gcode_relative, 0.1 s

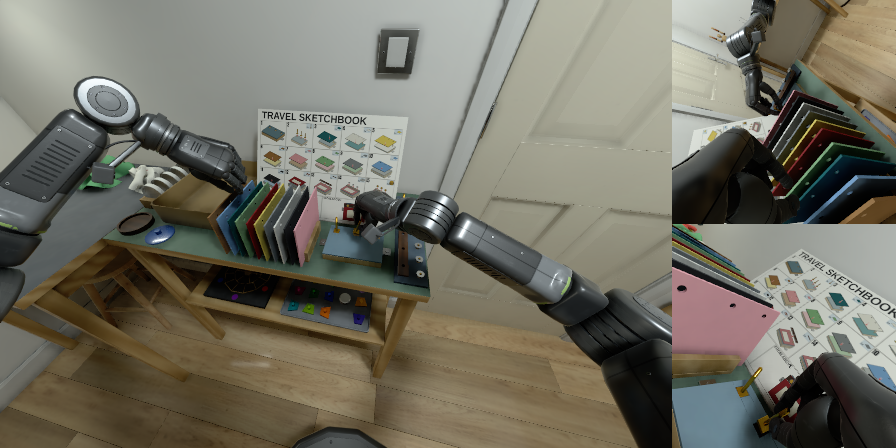R 599 -20 865, 29 24 -93, 79 49 37, 0, tips 15 36 124, 16 54 125, 6 44 70, -10 41 62, -21 39 56. L 578 268 975, 42 -6 -90, 14 99 0, 1, tips 15 -35 124, 16 -58 126, 6 -43 75, -10 -40 66, -22 -39 60. Base. Head 4 33. Camera 172 7 1259, 73 6 -68, 7 -100 -1

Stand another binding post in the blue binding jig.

T1 G91 G1 X-0.4 Y-0.2 Z-0.3 A0.0 B0.0 C0.0 S0.1
T2 G91 G1 X0.0 Y0.0 Z0.0 A0.0 B0.0 C0.0 S0.9
